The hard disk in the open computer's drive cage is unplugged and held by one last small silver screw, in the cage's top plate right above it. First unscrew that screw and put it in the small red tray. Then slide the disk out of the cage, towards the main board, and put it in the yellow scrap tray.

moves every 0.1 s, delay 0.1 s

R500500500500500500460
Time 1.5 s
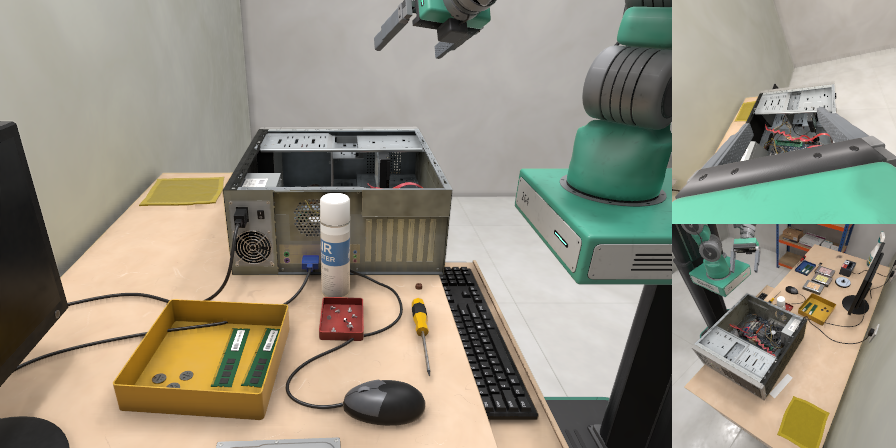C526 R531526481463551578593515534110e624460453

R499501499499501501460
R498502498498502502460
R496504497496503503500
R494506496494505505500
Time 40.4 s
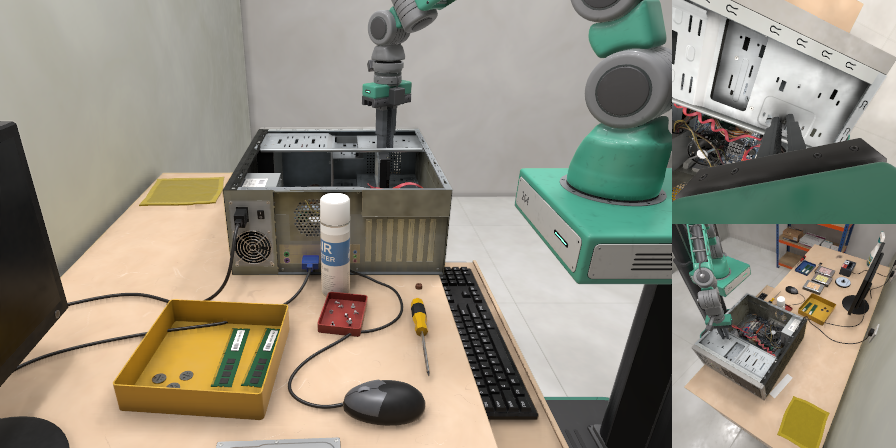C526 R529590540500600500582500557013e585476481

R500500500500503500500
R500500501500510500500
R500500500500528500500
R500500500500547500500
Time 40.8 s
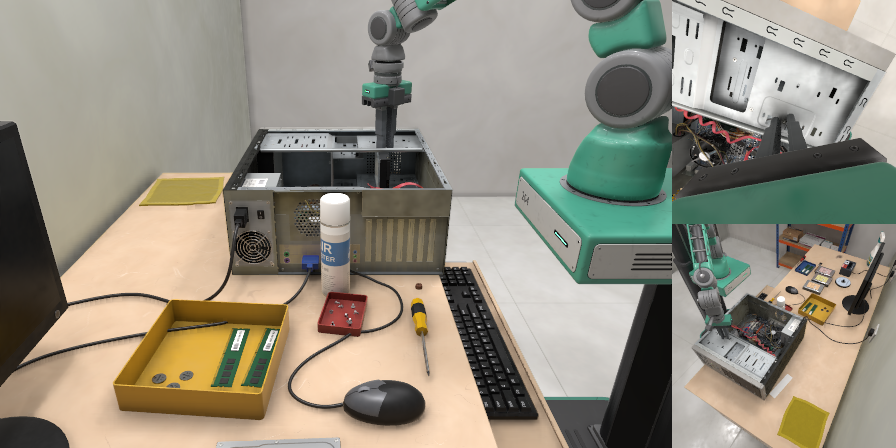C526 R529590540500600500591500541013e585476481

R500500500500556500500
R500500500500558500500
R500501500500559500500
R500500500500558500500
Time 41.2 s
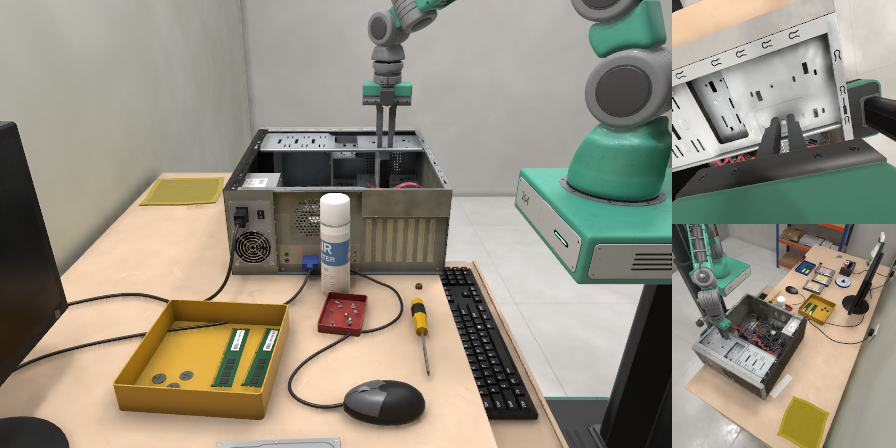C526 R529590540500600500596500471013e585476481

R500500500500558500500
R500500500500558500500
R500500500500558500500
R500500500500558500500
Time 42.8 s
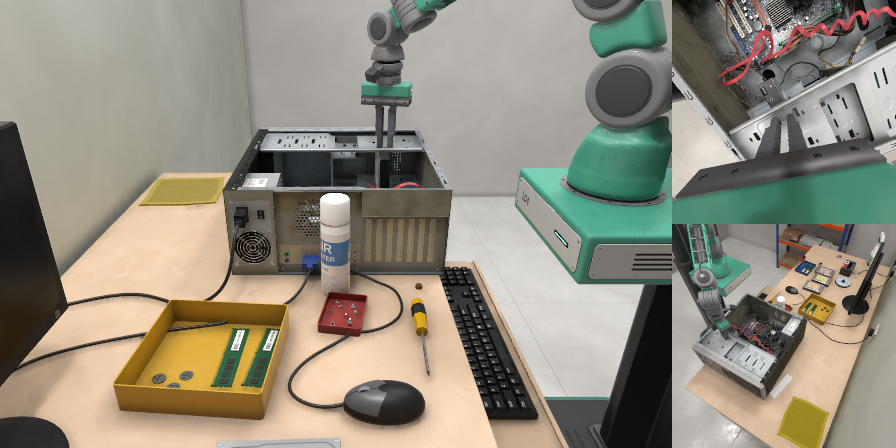C526 R528590540500600500412500547013e585477481

R501501501500539500500
R501501500500520500500
R501501500501507500500
R501501500500502500500
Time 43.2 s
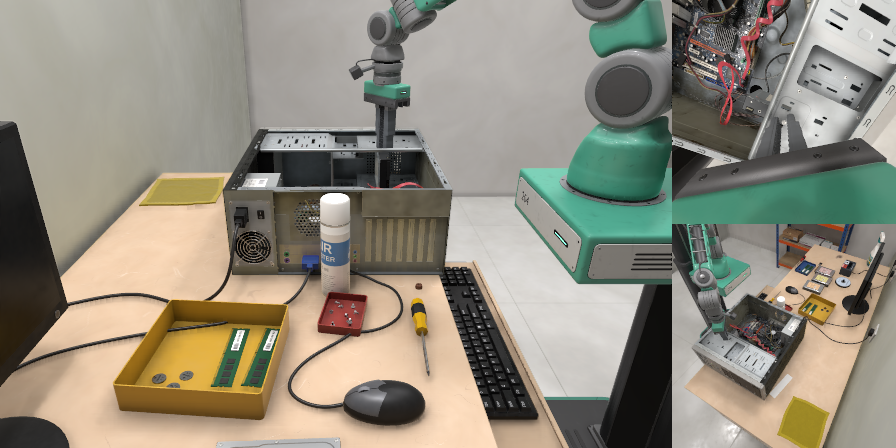C526 R528590540500600500444500583013e585477481

hold
R501501500500500500487
hold
Re497497502
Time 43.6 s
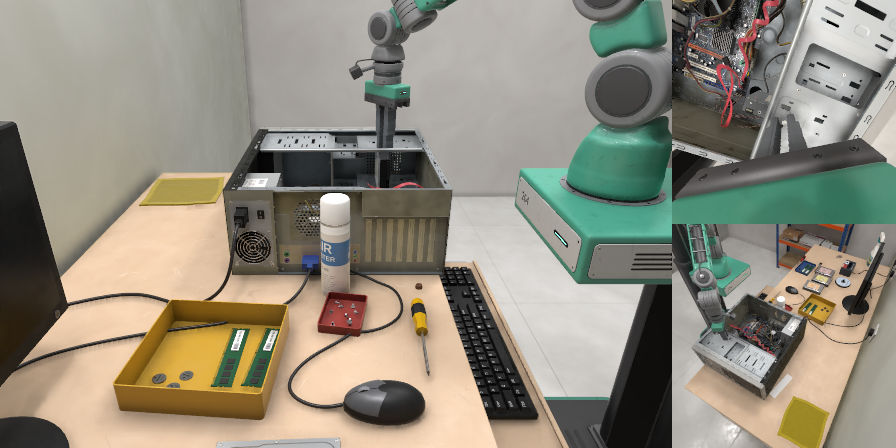C526 R528590540499600500445500583013e585477481

hold
hold
hold
R500501499500499500500
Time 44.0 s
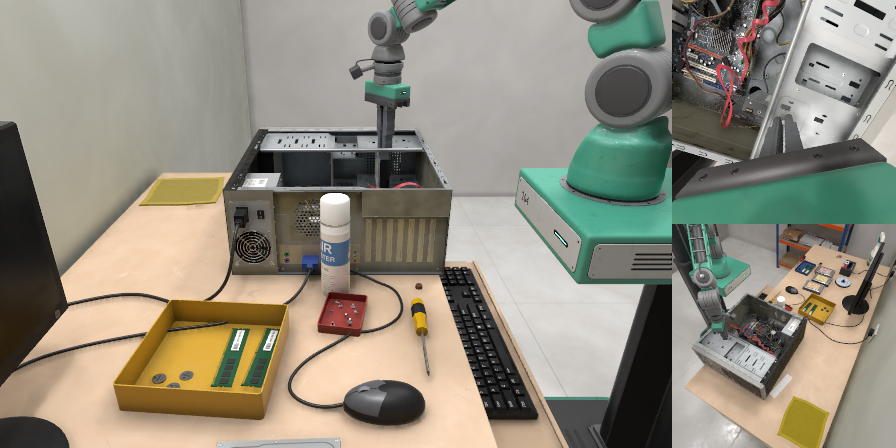C526 R528590540500600500445500583006e585476481

R500501499500496499500
R501501499500489499500
R501501500500471500500
R501501500500453500500
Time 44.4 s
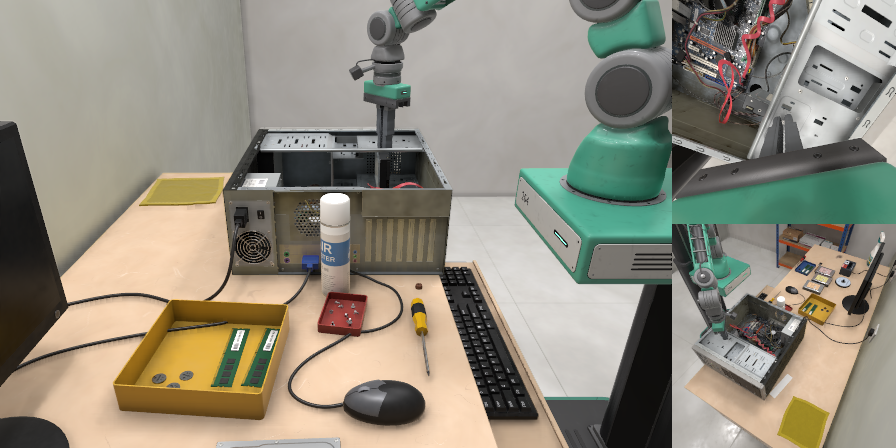C526 R528590540500600501430499572006e585476481

R501501499500443500500
R501501499500441499500
R501501499499441499500
R501501499499441499500
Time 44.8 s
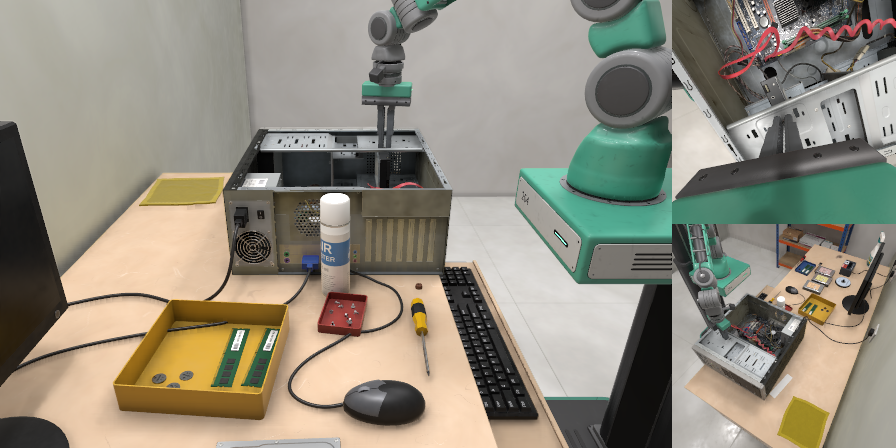C526 R528590540500600500401500488006e585476481

R501501499500441499500
R501501499500441500500
R501501499500441499500
R501501499500441499500
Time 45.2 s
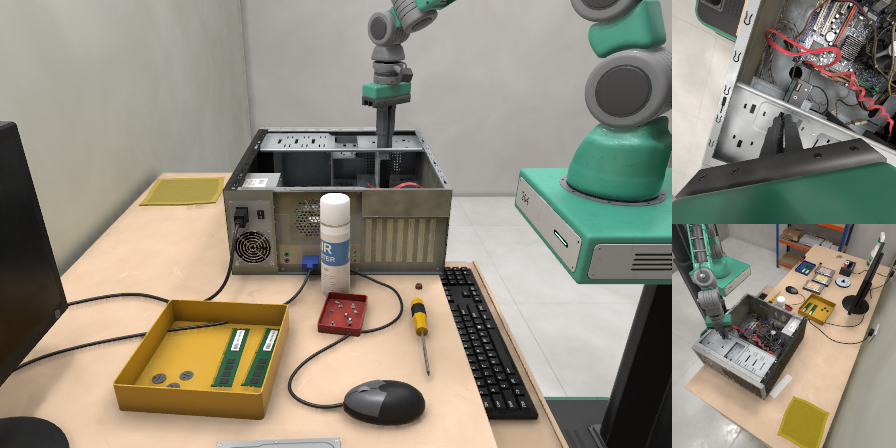C526 R528590540499600500435500424006e585476481

R501501499500441499500
R501501499499441500500
R501501500500440499500
R501500500500441499500
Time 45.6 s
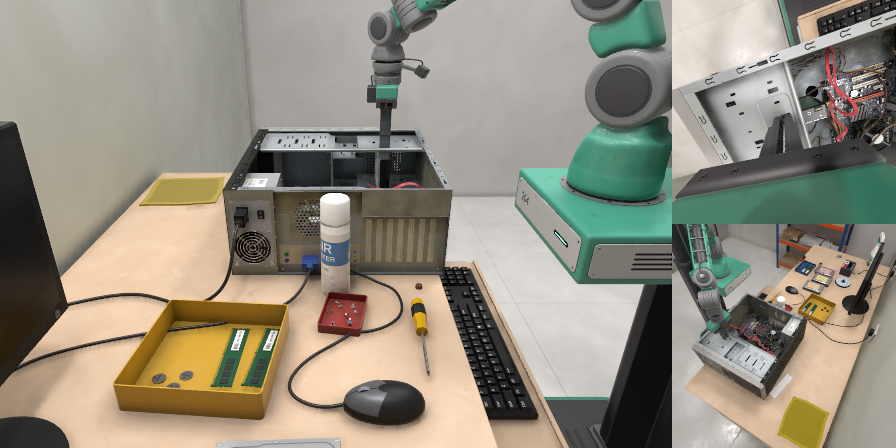C526 R528590540500600500523500403006e585476481

R501500500500440500500
R501500500500441500500
R501500500501442500500
R501500500501442500500
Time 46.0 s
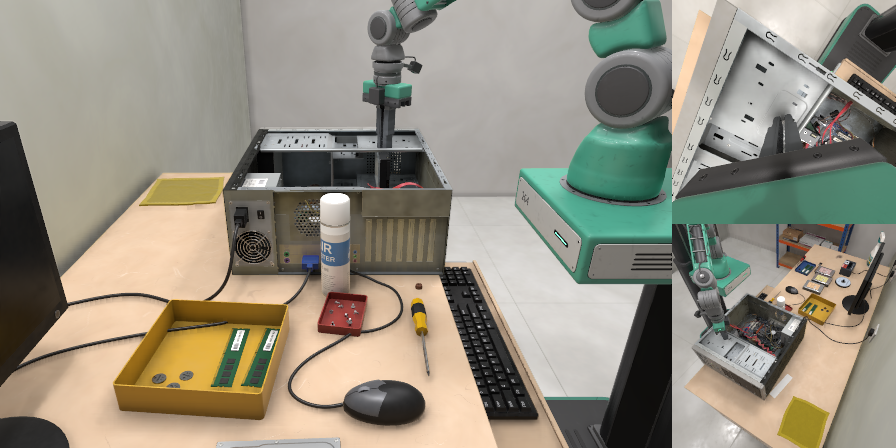C526 R528590540500600500583500444006e585476481

R501500500500442500500
R501500500500442499500
R501500500500442499500
R501500500500445500500
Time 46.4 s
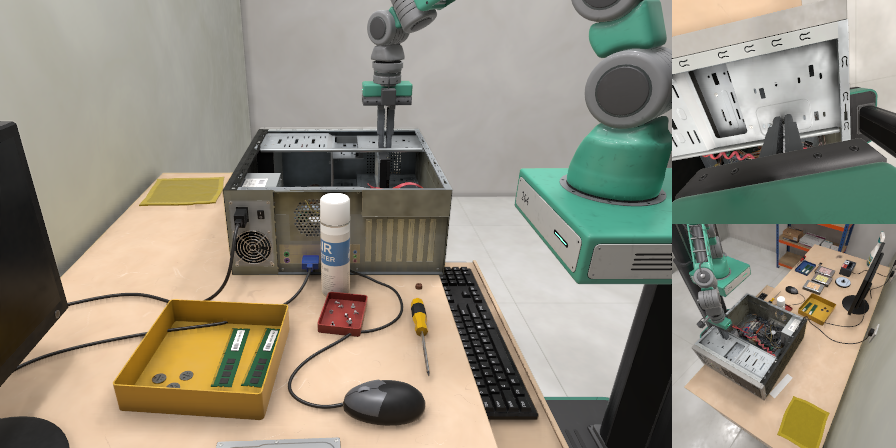C526 R528590540500600500597500523006e585477481

R501500500500462500500
R501500500500481500500
R501500500500493500500
hold
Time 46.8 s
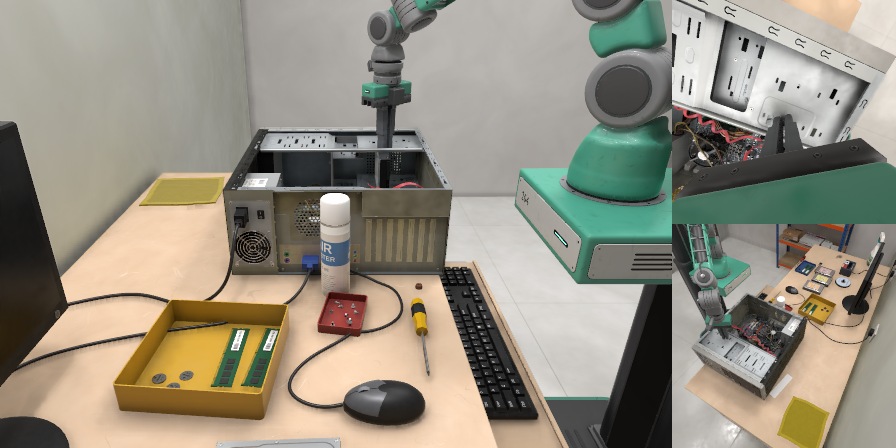C526 R528590540500600500582500557006e585476481

hold
R501500500500500500510
R501500500500500500507
hold
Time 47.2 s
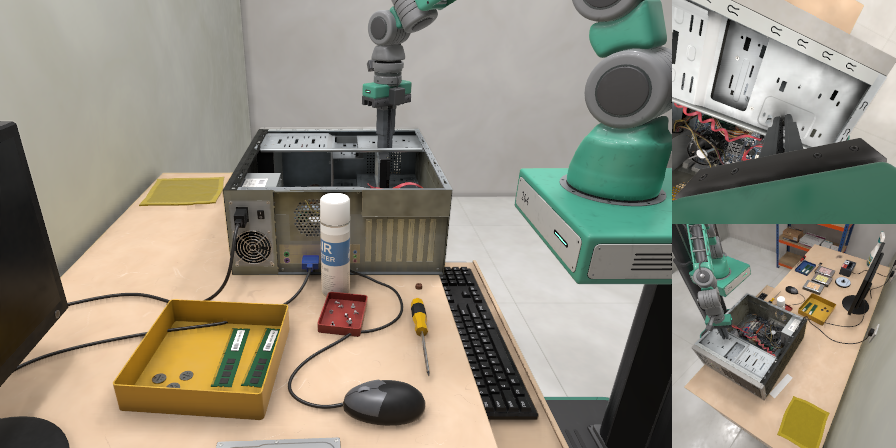C526 R528590540499600500582500558006e585476481

hold
R500500500
hold
R499500500500501500500
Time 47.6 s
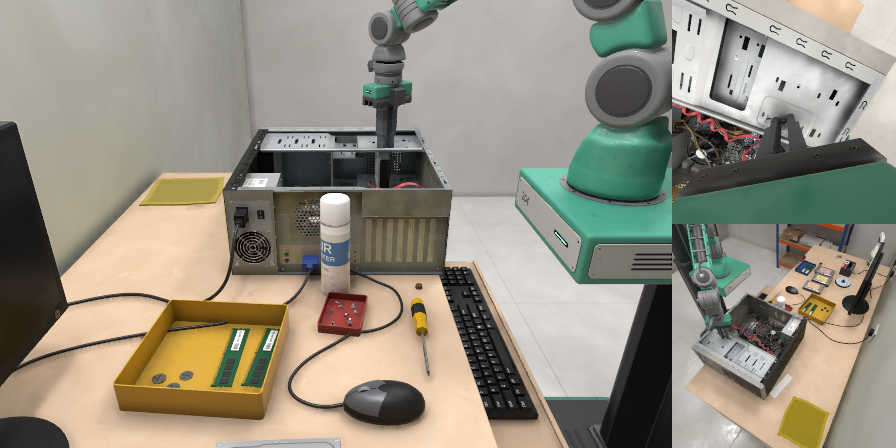C526 R529590540500600500582500557013e585476481

R500500500500504500500
R500500500500510500500
R500500500500528500500
R500500500500547500500
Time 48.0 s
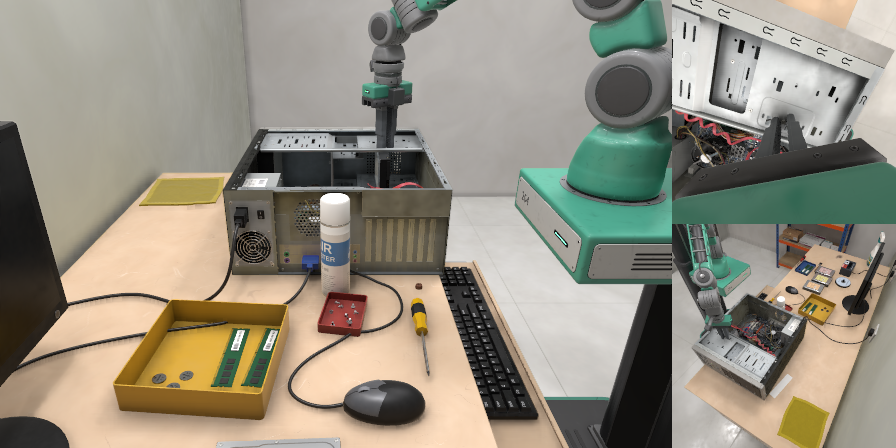C526 R529590540500600500595500532013e585476481

R500500500500556500500
R500500500500557500500
R500500500500558500500
R500500500500558500500
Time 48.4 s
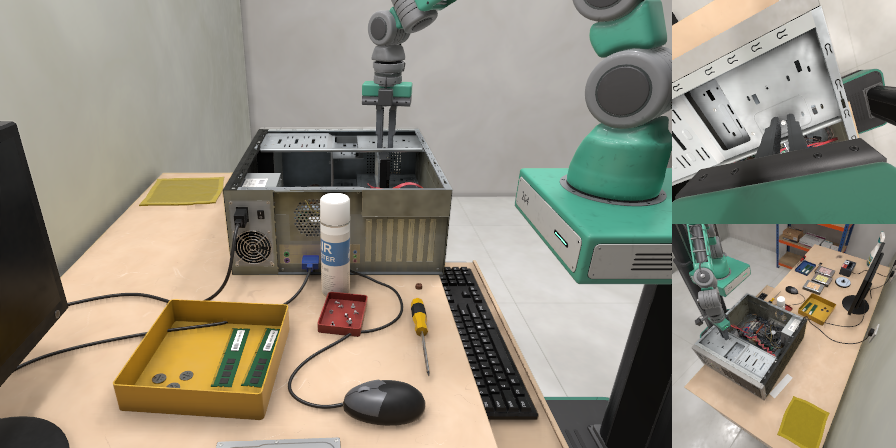C526 R529590540500600501592500461013e585476481

R500500500500558500500
R500500500499557500500
R499500500500558500500
R500500500500558500500
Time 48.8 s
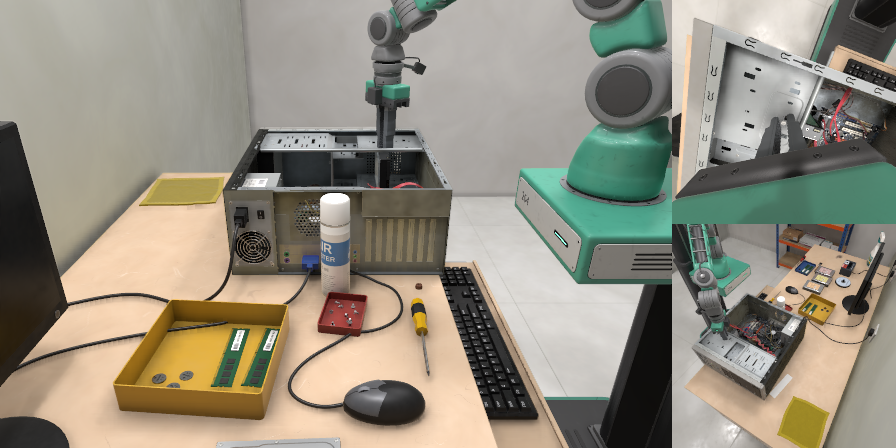C526 R529590540500600500523500403013e585477481

R500500500500558500500
R500500500500557500500
R500500500500558500500
R500500500500559501500
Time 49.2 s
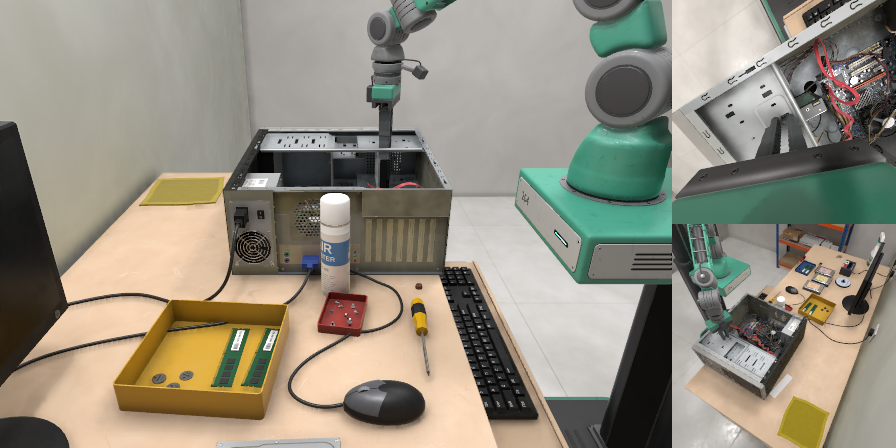C526 R529590540500600500444500417013e585477481

R500500500500559501500
R500500500500558500500
R500500500500558500500
R500500500500559500500
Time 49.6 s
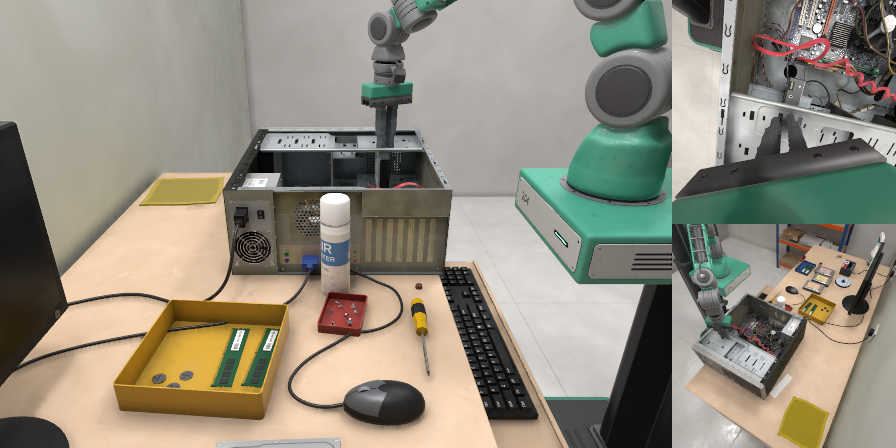C526 R529590540500600500401500487013e585477481

R500501500500558500500
R500501500500558500500
R500501500500558500500
R500501500500555500500
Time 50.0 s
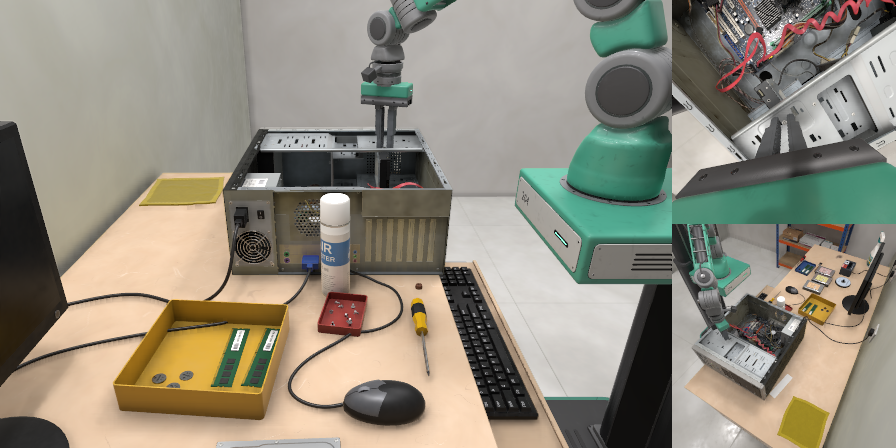C526 R529590540500600500424500565013e585477481

R500501500500539500500
R500501500500520500500
hold
R501501501500502500500
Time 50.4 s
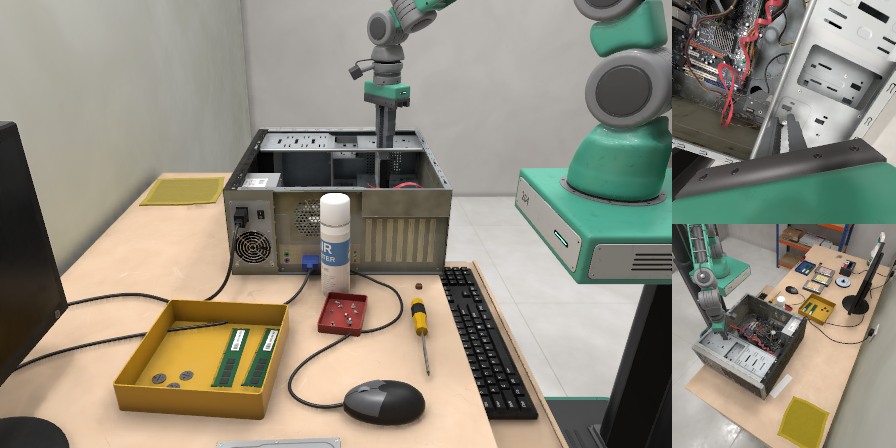C526 R528590540500600500444500583013e585477481

hold
R501501501500500500487
hold
Re499495501
hold
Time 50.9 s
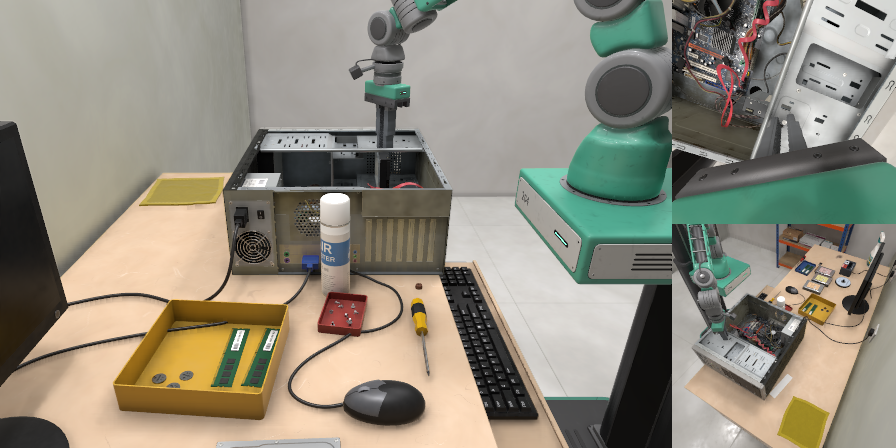C526 R528590540500600500444500583013e585477481

hold
hold
hold
hold
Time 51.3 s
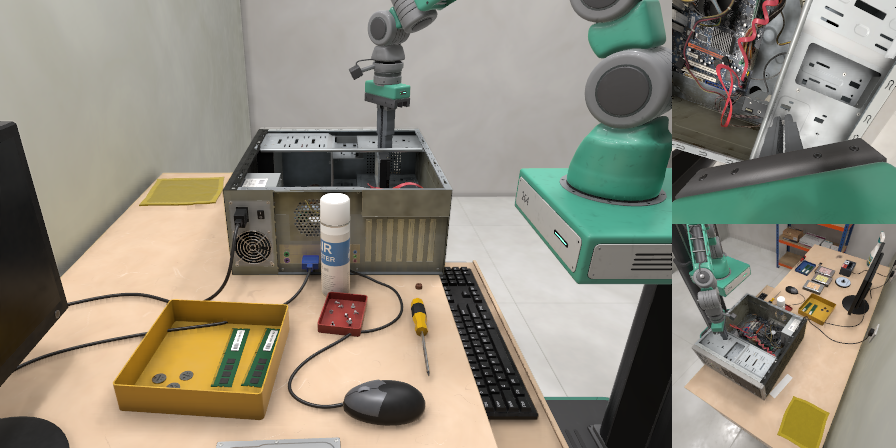C526 R528590540500600500444500583006e585476481

R500501499500498500500
R500501499500494500500
R500501499500481500500
R500501500500461500500
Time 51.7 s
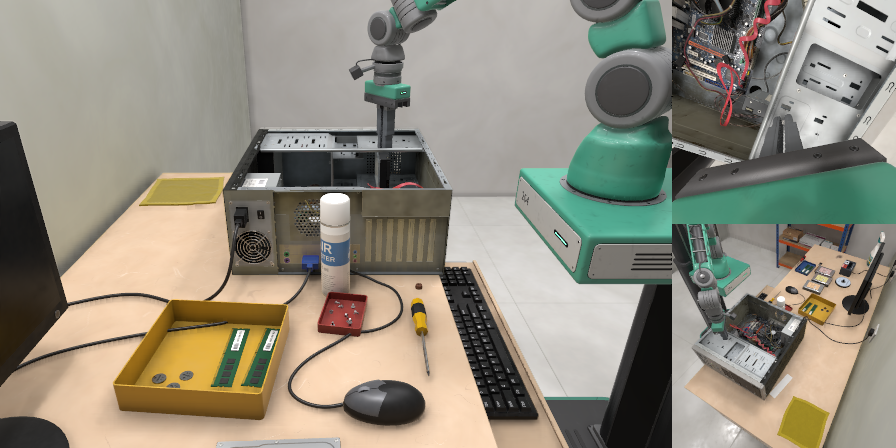C526 R528590540500600500439500579006e585476481

R501501500500447500500
R501500499500443500500
R501500499500441500500
R501500499500441499500
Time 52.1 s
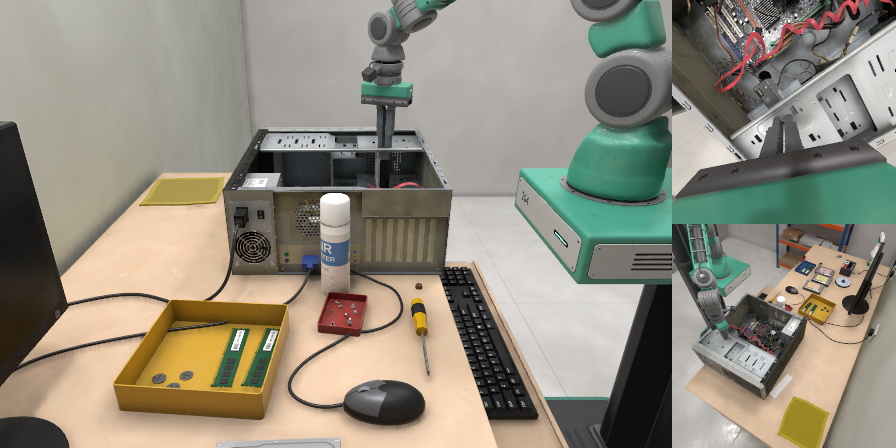C526 R528590540499600500402499519006e585476481

R501500499500441499500
R501500499500441499500
R501500499500442500500
R501500499500442500500
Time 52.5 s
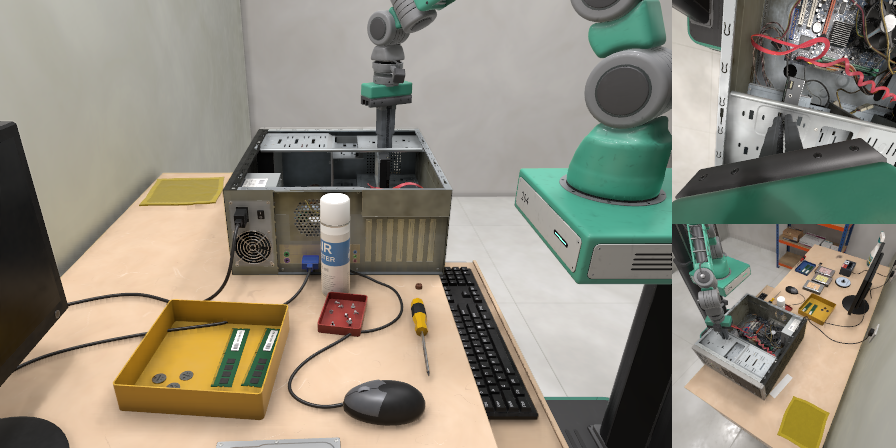C526 R528590540500600501421500439006e585476481

R501500499500442499500
R501500499500441499500
R501500499500442499500
R501500499499441500500
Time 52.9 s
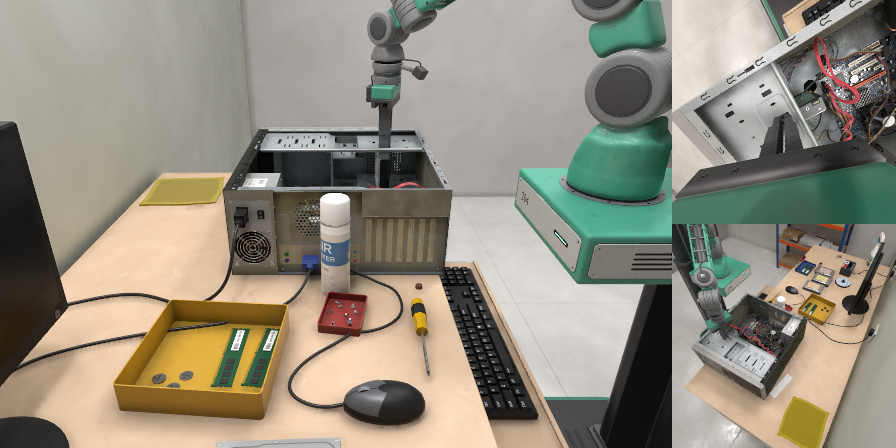C526 R528590540500600501492501400006e585476481

R501500500499441499500
R501500500500441499500
R501500500500442500500
R501500500500442500500
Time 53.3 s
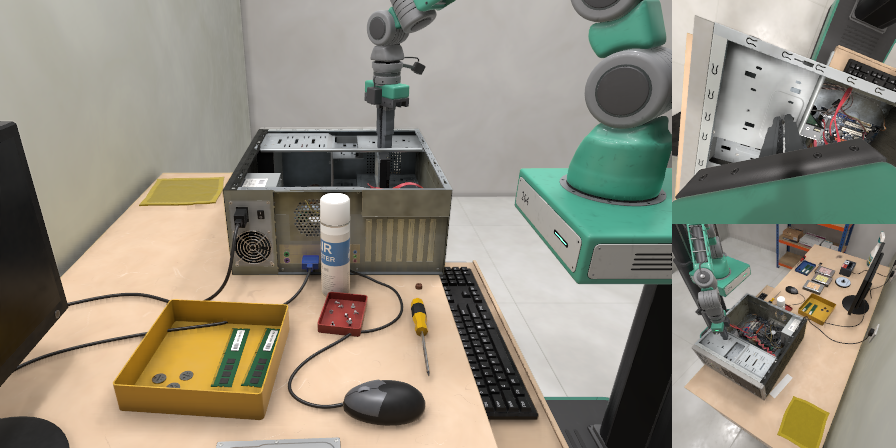C526 R528590540500600500569500428006e585477481

R501500500500442500500
R501500500500442500500
R501500500500443500500
R501500500500442500500
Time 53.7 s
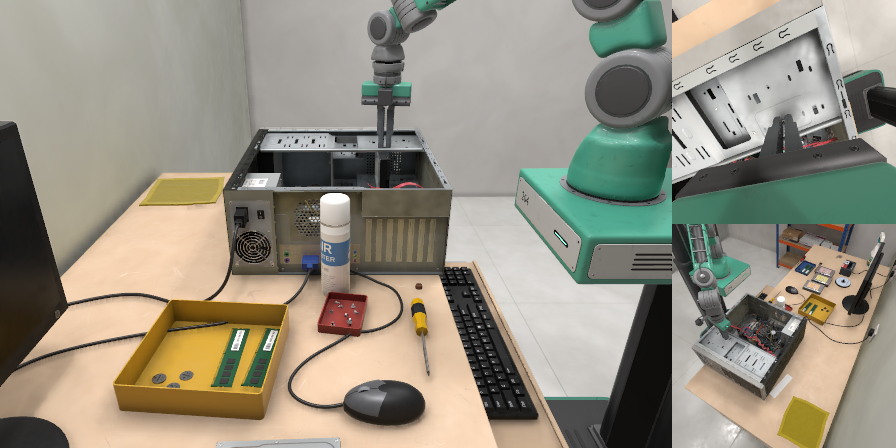C526 R528590540500600500600500502006e585477481

R501500500500452500500
R501500500500471500500
R501500500500487499500
R501500500500495499500
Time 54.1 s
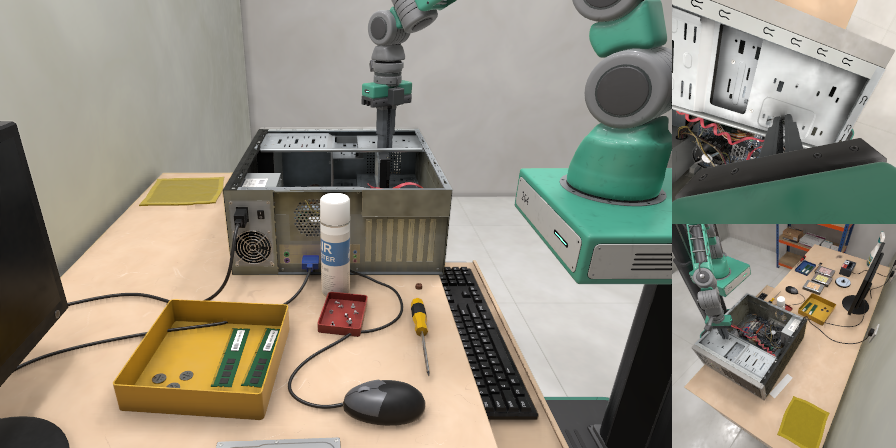C526 R528590540500600500582500557006e585477481

hold
hold
R501500500500501500510
R501500500500501500507
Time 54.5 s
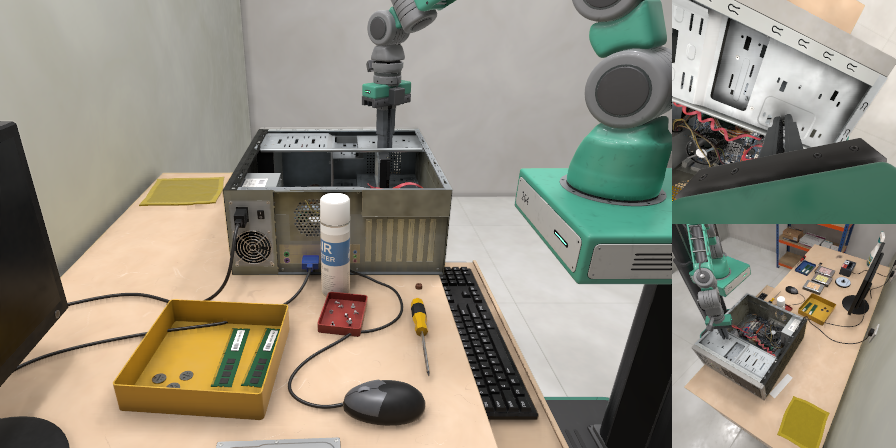C526 R528590540500600500581500558006e585477481

hold
hold
R499500500500501500500
R499500500500504500500
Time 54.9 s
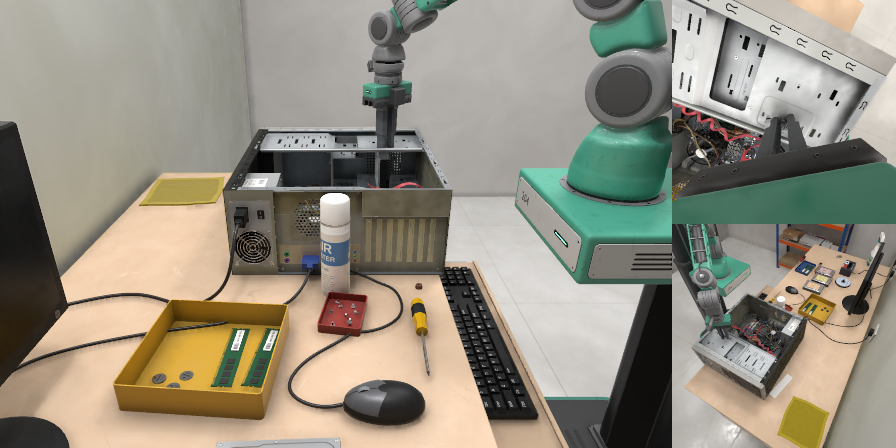C526 R529590540500600500582500558013e585477481

R500500500500510500500
R500500500500528500500
R500500500500547500500
R500500500500556500500
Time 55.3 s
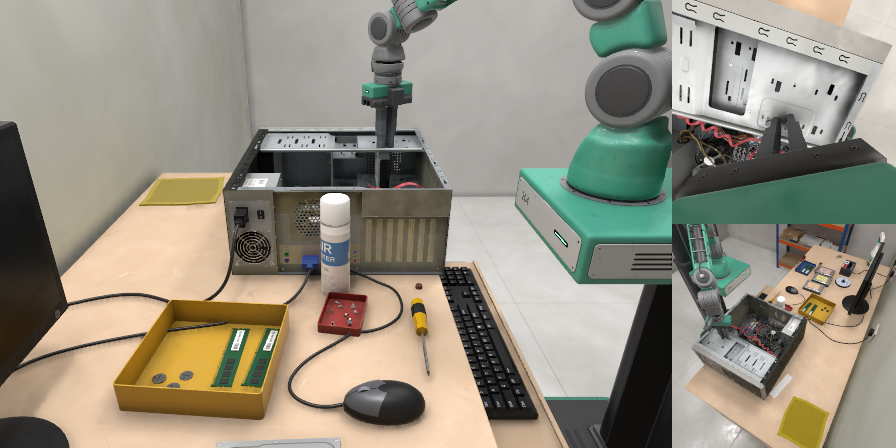C526 R529590540500600500597500523013e585477481

R500500500500558500500
R500500500500558500500
R500500500500559500500
R499500500500558500500
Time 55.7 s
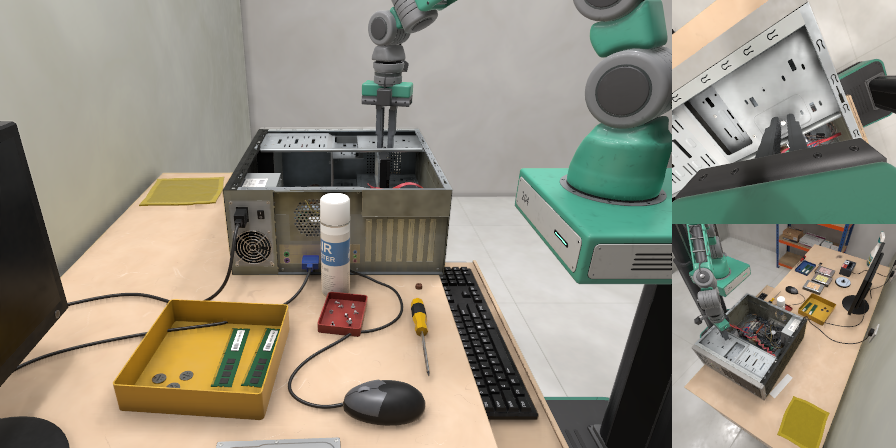C526 R529590540500600500588500452013e585477481

R499500500500558500500
R500500500500558500500
R500500500500558500500
R500500500500558500500
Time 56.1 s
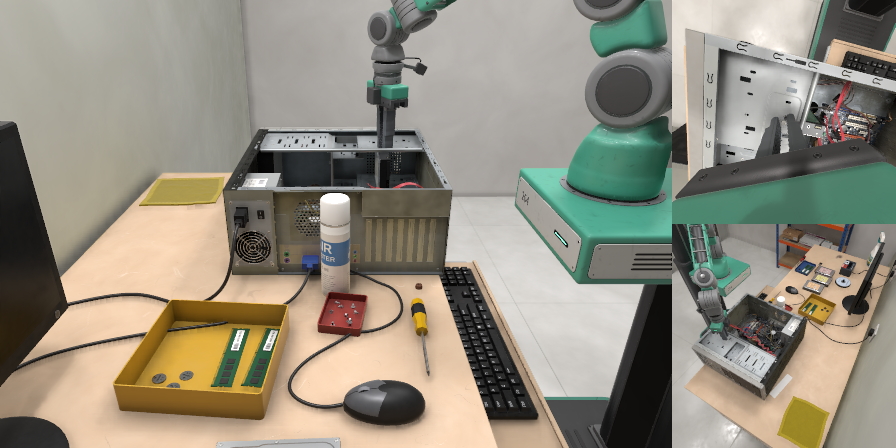C526 R529590540500600501513501401013e585477481

R500500500500558500500
R500500500500559500500
R500500500500558501500
R500501499500557501500
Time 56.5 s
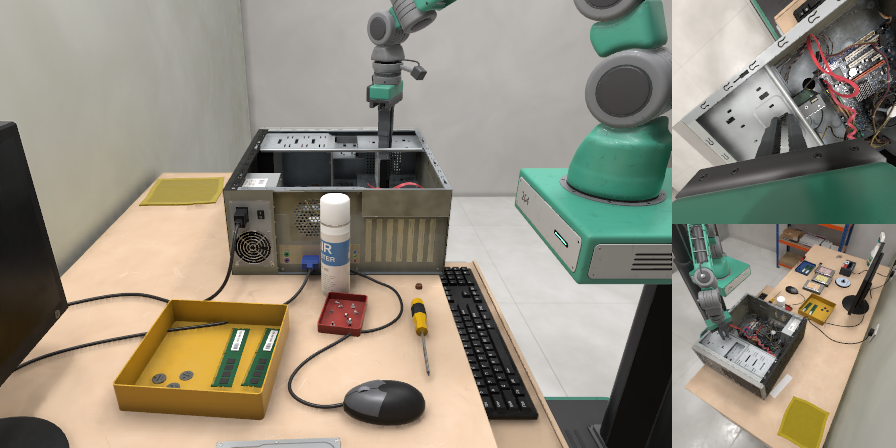C526 R529590540500600501443501418013e585477481

R500501500500558500500
R500500500499559500500
R500501500500559500500
R500501500500559500500
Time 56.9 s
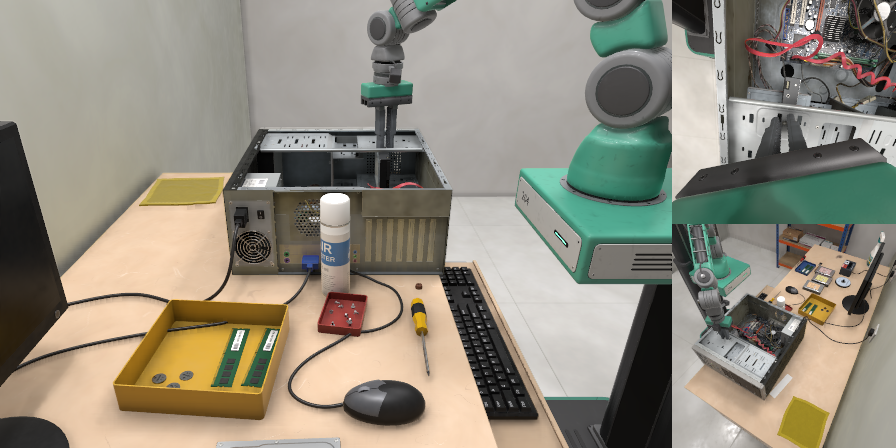C526 R529590540500600500400500497013e585477481

R500501500500558500500
R500501501500558500500
R501501500500555500500
R501501500500538500500
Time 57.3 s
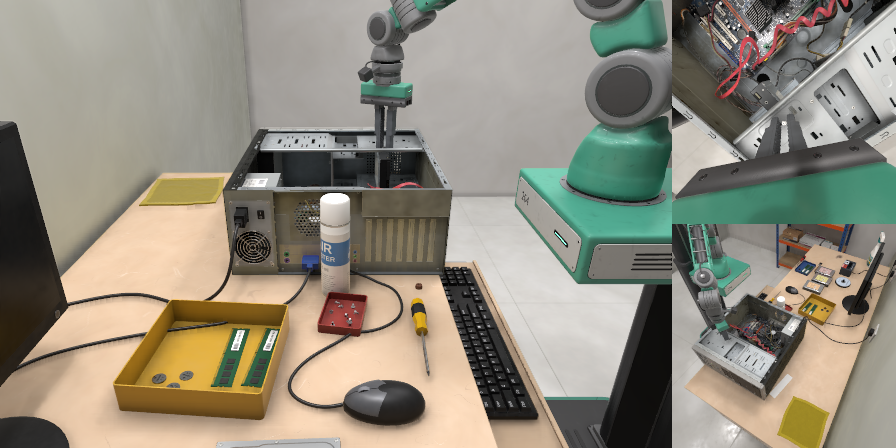C526 R528590540500600500423500564013e585477481

R500501500500521500500
Re499495501
hold
R501501500500500500500
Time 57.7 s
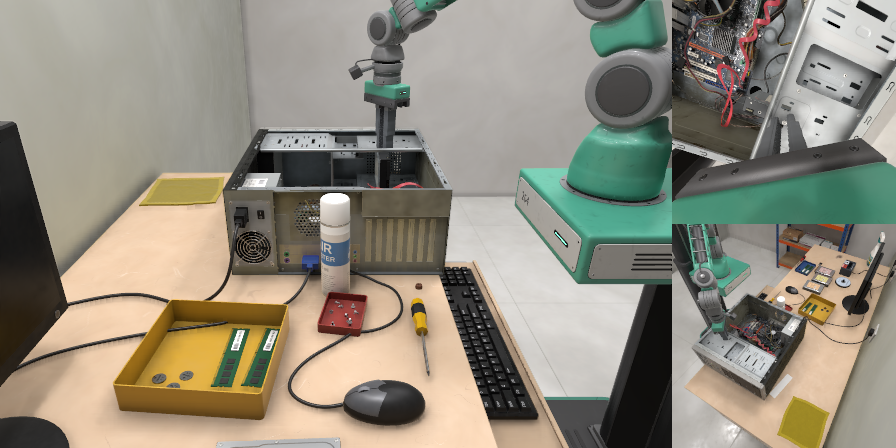C526 R528590540500600500444500583013e585476481

R501501500500500500487
hold
hold
hold
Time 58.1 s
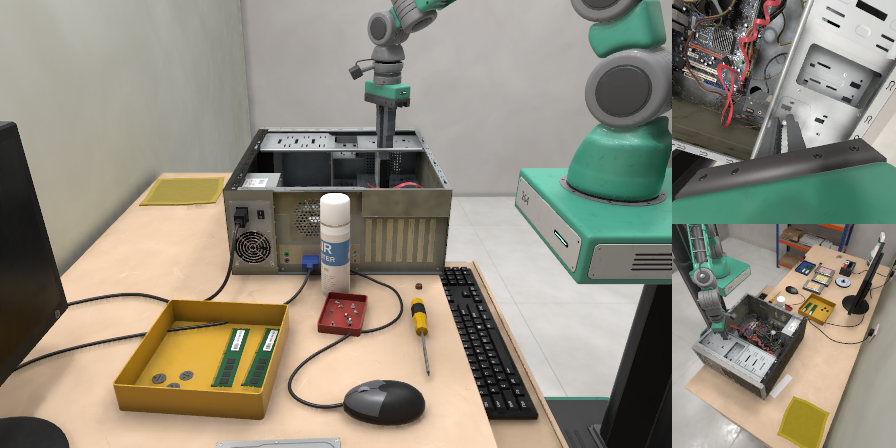C526 R528590540500600500444500583007e585476481

hold
hold
R501501500500497500500
R501501500500485500500
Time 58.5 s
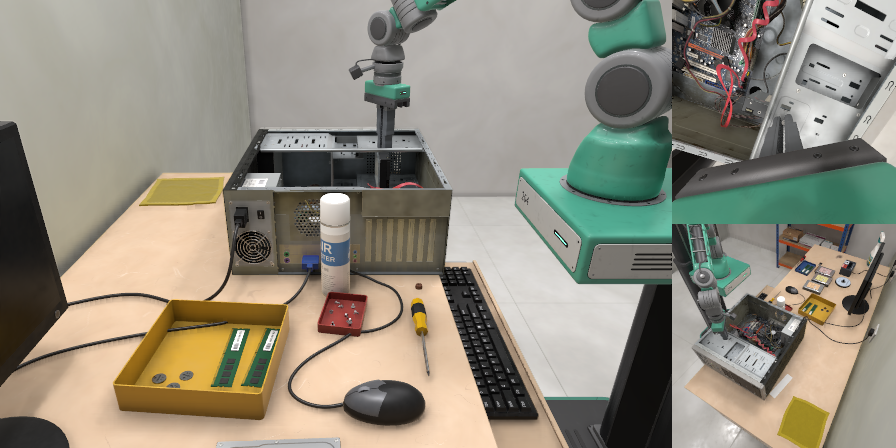C526 R528590540499600500443500582006e585476481

R501501500500470499500
R501501500500455499500
R501501500500446500500
R501501500500442500500
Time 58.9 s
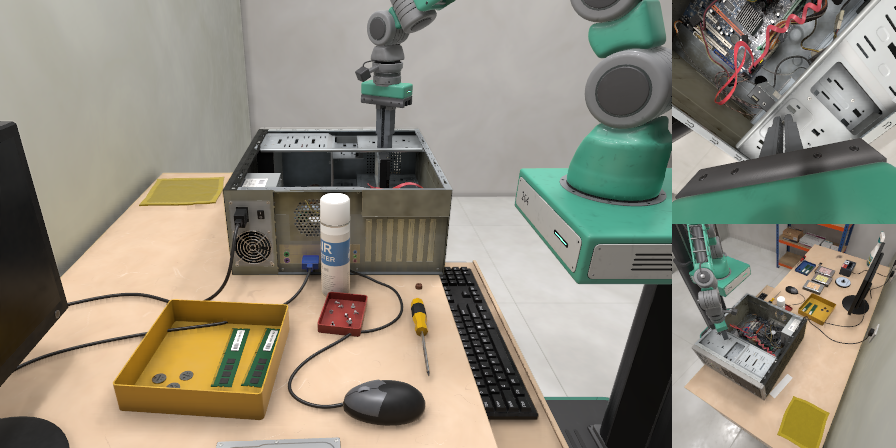C526 R528590540500600500408500538006e585476481

R501501500500442500500
R501501500500442499500
R501501500500441499500
R501500500500441499500
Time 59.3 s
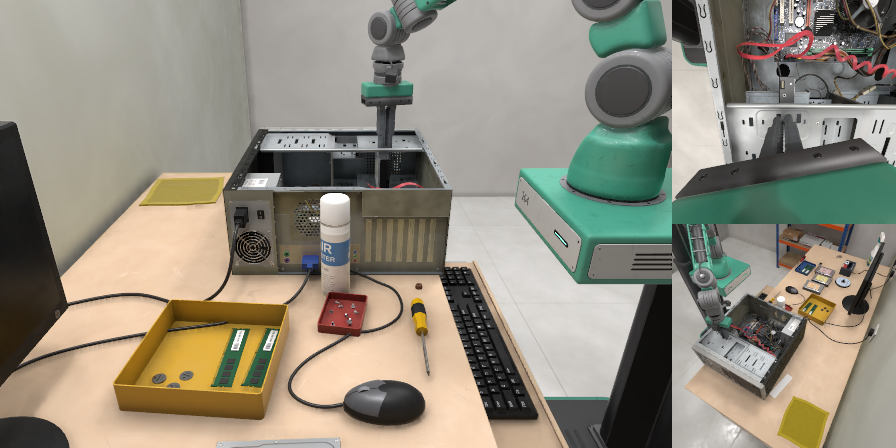C526 R528590540500600500410500457006e585476481

R501500500500441500500
R501500500500441500500
R501500500500442499500
R501500500500442499500
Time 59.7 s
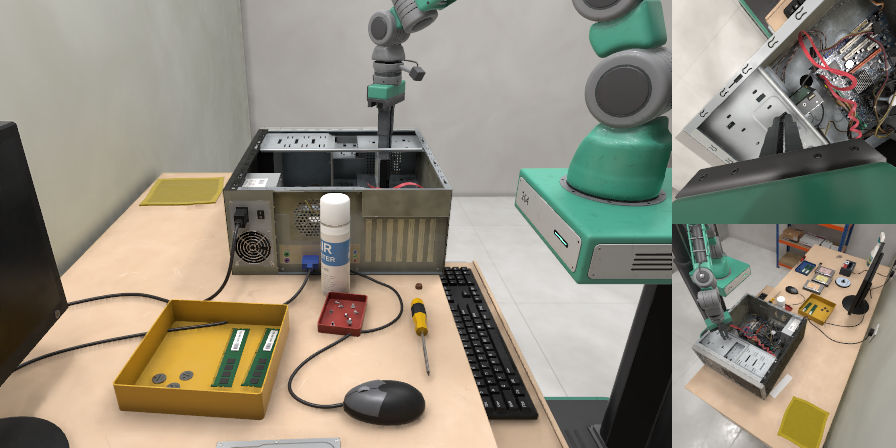C526 R528590540500600500482500402006e585476481

R501500500500442500500
R501500500500441500500
R501500500500441499500
R501500500500442499500
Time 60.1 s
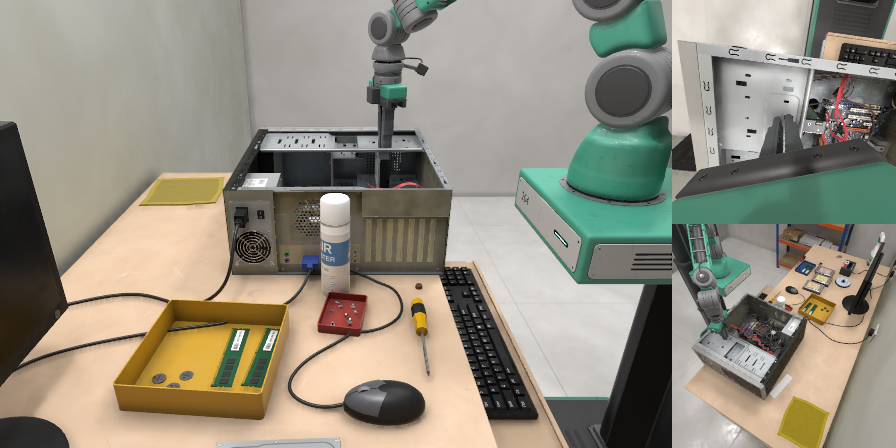C526 R528590540500600500553500415006e585477481

R501500500500442500500
R501500500500442500500
R501500500500441500500
R501500500500441500500
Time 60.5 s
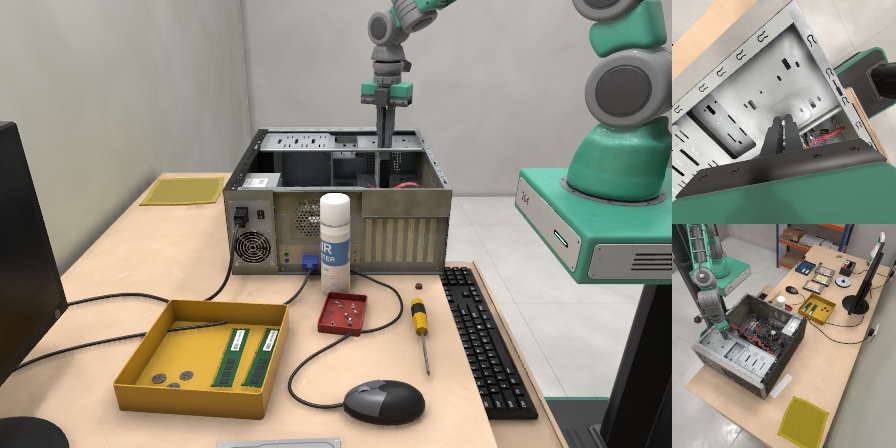C526 R528590540500600500600500492006e585477481

R501500500500443500500
R501500500501451499500
R501500500500460499500
R501500500500476500500
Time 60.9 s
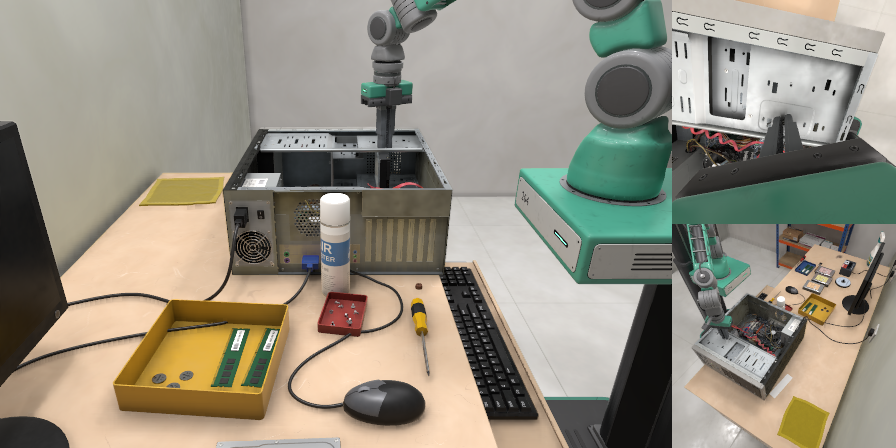C526 R528590540500600500584500554006e585477481

Re498497502
hold
hold
hold
